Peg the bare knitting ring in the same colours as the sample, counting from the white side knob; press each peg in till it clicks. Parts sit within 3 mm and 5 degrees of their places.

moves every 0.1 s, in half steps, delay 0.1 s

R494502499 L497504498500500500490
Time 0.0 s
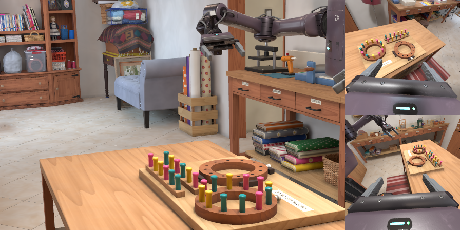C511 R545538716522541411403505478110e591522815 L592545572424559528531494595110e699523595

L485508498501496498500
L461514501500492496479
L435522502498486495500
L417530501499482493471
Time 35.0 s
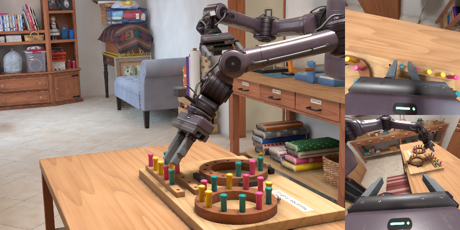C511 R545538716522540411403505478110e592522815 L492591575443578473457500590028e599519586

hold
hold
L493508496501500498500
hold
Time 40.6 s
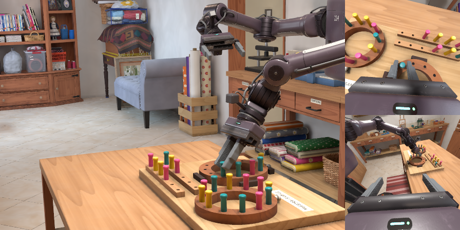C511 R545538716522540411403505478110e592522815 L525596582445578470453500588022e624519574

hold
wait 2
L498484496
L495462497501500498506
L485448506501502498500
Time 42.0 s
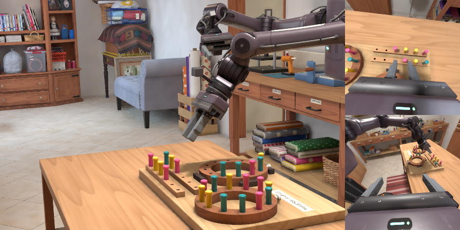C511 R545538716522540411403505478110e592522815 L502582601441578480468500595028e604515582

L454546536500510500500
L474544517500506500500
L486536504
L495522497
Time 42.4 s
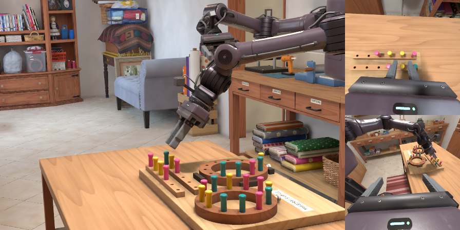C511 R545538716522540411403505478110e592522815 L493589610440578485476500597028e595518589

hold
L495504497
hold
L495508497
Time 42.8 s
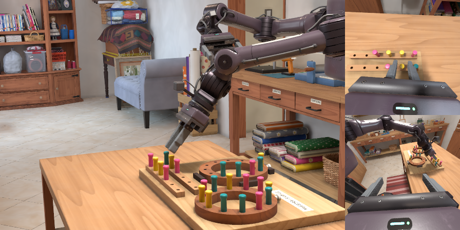C511 R545538716522540411403505478110e592522815 L492591610440578485476500597028e595519589

L495524497
L495540497
L495538497
L495528497
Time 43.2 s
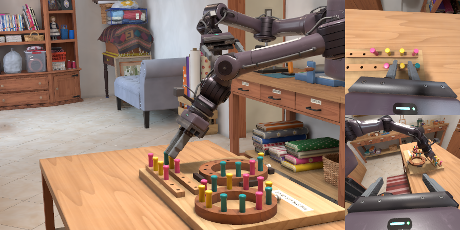C511 R545538716522540411403505478110e592522815 L492596610440578485476500597028e595521589

hold
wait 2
L495506497500500500472
hold
hold
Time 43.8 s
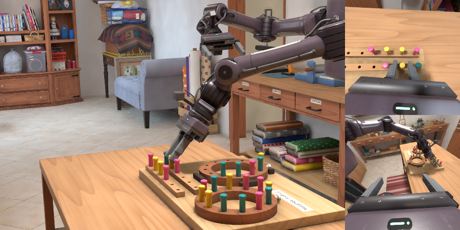C511 R545538716522540411403505478110e592522815 L492598610439578485476500597028e594522590

hold
hold
hold
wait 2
L495484497e523476479
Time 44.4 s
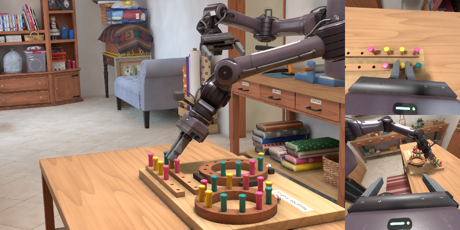C511 R545538716522540411403505478110e592522815 L492598610439578485476500597014e594522590

L498464495
L512464484501496498500
L529474468501492498500
L545484454500490500500
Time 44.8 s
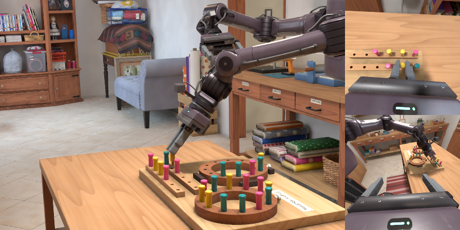C511 R545538716522540411403505478110e592522815 L494592609440578484475500597014e596519588

L554496446502488501500
L558502443501486498500
L559506444501486498500
L551508451500488500500
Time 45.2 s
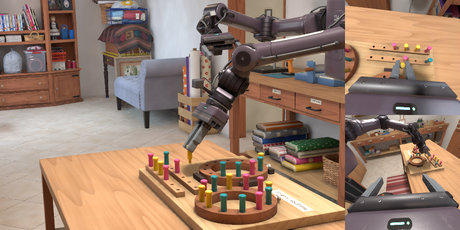C511 R545538716522540411403505478110e592522815 L506589598441578479467500594014e607517580

L543512457500488500500
L527516469
L514518480501496498500
L503514490
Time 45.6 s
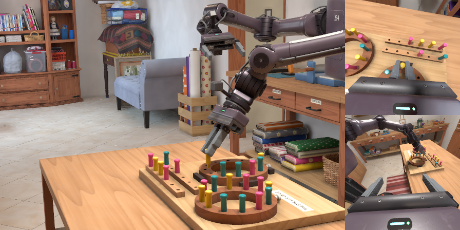C511 R545538716522540411403505478110e592522815 L516590589443578475459500591014e617517576

hold
hold
hold
L497510498
L497516498
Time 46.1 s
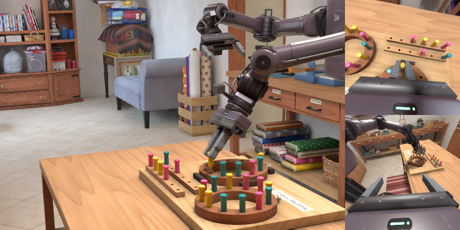C511 R545538716522540411403505478110e592522815 L517591589443578474458500591014e617517576

L496518495
L496520495
L498528495
L501534494
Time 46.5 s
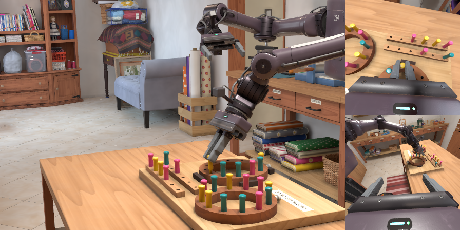C511 R545538716522540411403505478110e592522815 L517594588443578474458500591014e617518576

L502538492
L502540492
L502538492
hold
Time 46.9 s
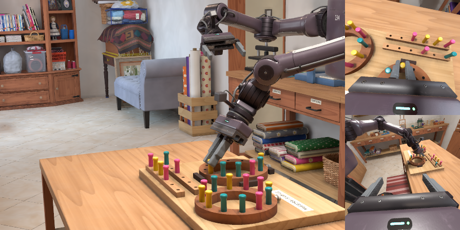C511 R546538716522540411403505478110e592522815 L517596588441577474458499591014e617519576

hold
L500520496
L499510497499500493510
L497506498500500496508
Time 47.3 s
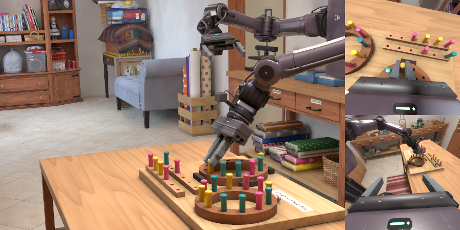C511 R545538716522540411403505478110e591522815 L517596588442577474458499591014e617519576

hold
hold
hold
hold
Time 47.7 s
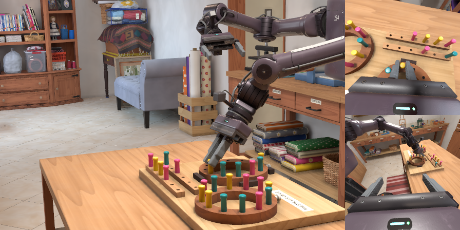C511 R545538716522540411403505478110e592522815 L517596588443578474458500591023e617519576

hold
hold
L497484498
L494462499500500500506
L479452500500502500500e523474492
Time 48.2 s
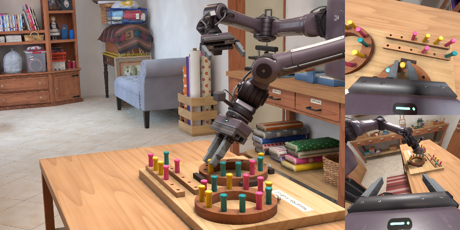C511 R545538716522540411403505478110e592522815 L517595589443578474458500591022e617519576

L459456504501504498500e503476499
L431470512501506498500
L410486516500508500500
L401500517500510500500
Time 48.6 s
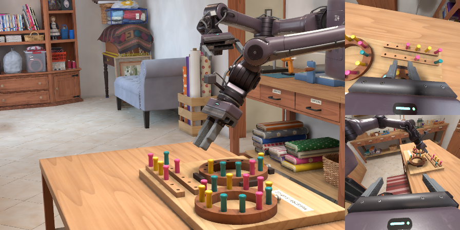C511 R545538716522540411403505478110e592522815 L509584590443578476461500592028e611515578

L402512518500510500500
L416526514500508500500
L435536509500506500500
L461538503499504502500
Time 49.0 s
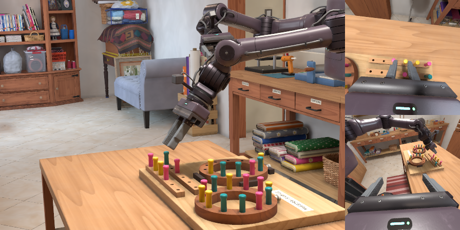C511 R545538716522540411403505478110e592522815 L490586595441578480468500595028e596517588

L479532500
L490522497
hold
hold
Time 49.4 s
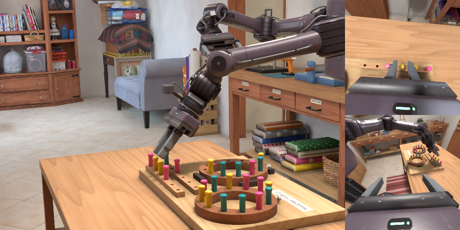C511 R545538716522540411403505478110e592522815 L485591596440578481469500595028e592520592

hold
L496524495
L496542495
L493542496
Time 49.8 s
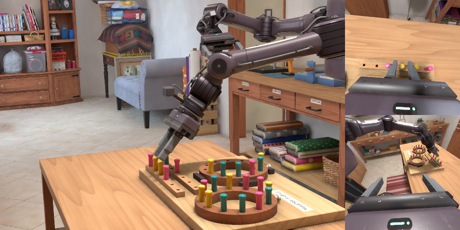C511 R545538716522540411403505478110e592522815 L485594596440578481469500595028e592521592

L493528496
L495516497
hold
hold
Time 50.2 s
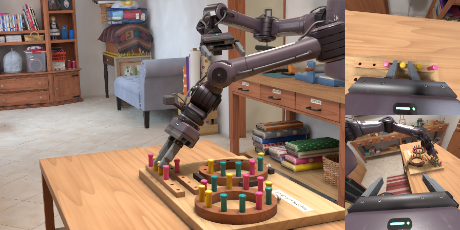C511 R545538716522540411403505478110e592522815 L485598596440578481469500595028e591523593

L493506496501500498472
hold
hold
hold
hold
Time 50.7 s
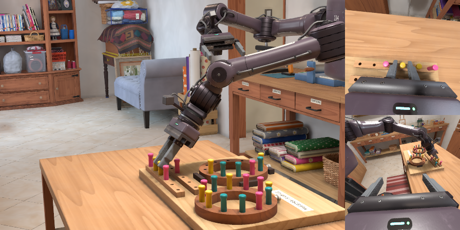C511 R545538716522540411403505478110e592522815 L485598595440578481469500595021e591523593

hold
L495506497
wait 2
L495484497
L495462497
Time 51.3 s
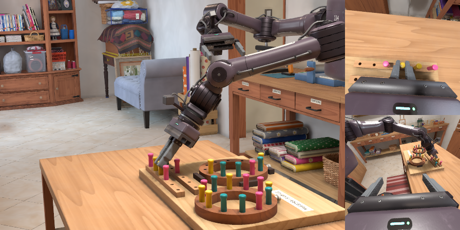C511 R545538716522540411403505478110e592522815 L485598596440578481469500595013e591523593

L504446498
L522444498e551458455
L548454500500498500500
L575472501500496500500
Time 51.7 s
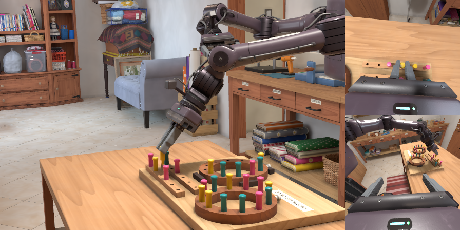C511 R545538716522540411403505478110e592522815 L487586596440578481469500595013e594517589

L589492502501494498500
L588512504501494498500
L571532504
L551546504
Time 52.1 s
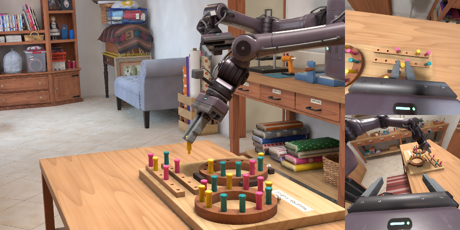C511 R545538716522540411403505478110e592522815 L506583597441578479466500594013e609516580

L525546500501498498500
L506536497
L498522496
hold
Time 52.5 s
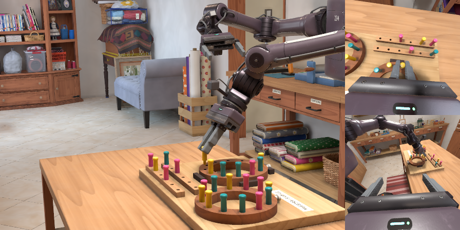C511 R545538716522540411403505478110e592522815 L514590598441578478465500594013e613518577

hold
hold
L498510496
L498516496
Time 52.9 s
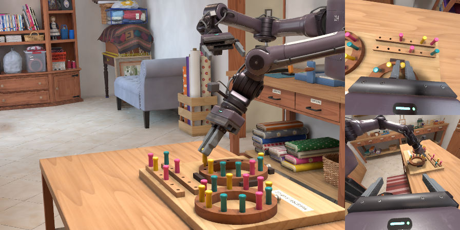C511 R545538716522540411403505478110e592522815 L514591598441578478465500594013e613518577

L498518496
L497518498
L498526496
L498534495
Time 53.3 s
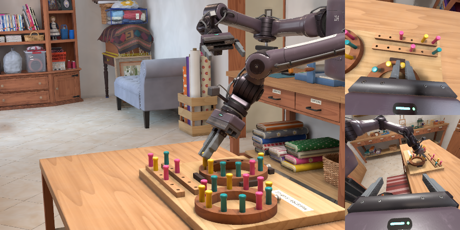C511 R545538716522540411403505478110e592522815 L514594598441578478465500594013e613519577

L501540494
L502542492
hold
hold
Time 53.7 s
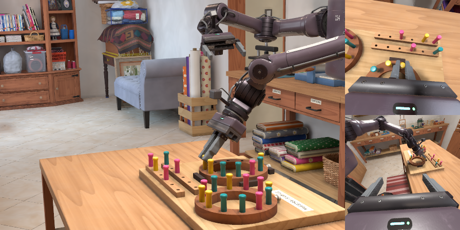C511 R546538716522540411403505478110e591522815 L514596598440576478464499593014e613520577

L501532494
hold
L501530494
L499520497
L498508499501500494510
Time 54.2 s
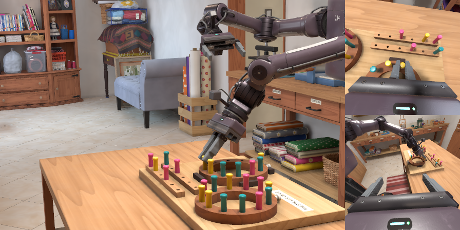C511 R546538716522540411403505478110e591522815 L514596598440577478464499593013e613520577

L498506499500500496509
hold
hold
hold
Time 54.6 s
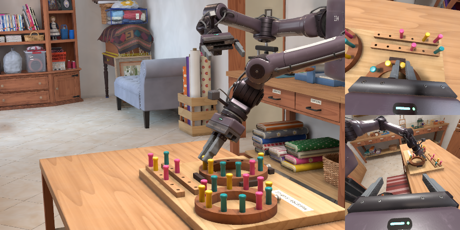C511 R545538716522540411403505478110e592522815 L514597598441578478464500593022e613520578

hold
hold
hold
L495484497
L492462498500502500506e533478486
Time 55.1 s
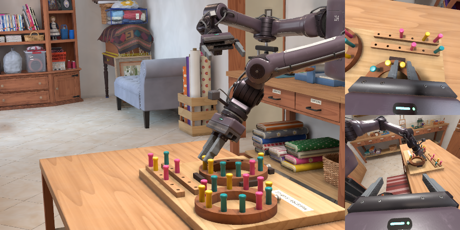C511 R545538716522540411403505478110e592522815 L515596598442578478465500593022e613520578

L482456499e523474488
L466464499501502498500
L442480501501504498500
L425496503501506498500
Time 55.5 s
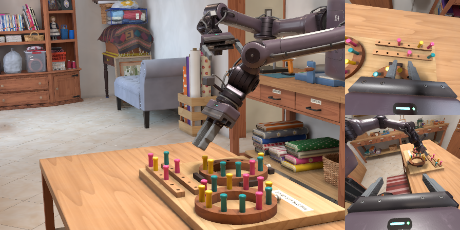C511 R545538716522540411403505478110e592522815 L510586598441578479466500594028e611516578

L430516502
L444528501500504500500
L466530499
L483526497
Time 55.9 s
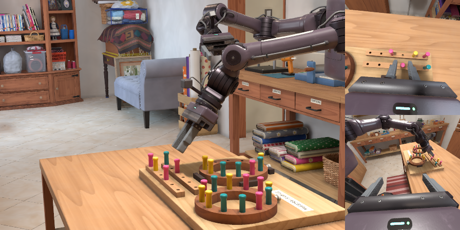C511 R545538716522540411403505478110e592522815 L497589599441579481470500595028e601517584

hold
L497510498
hold
hold
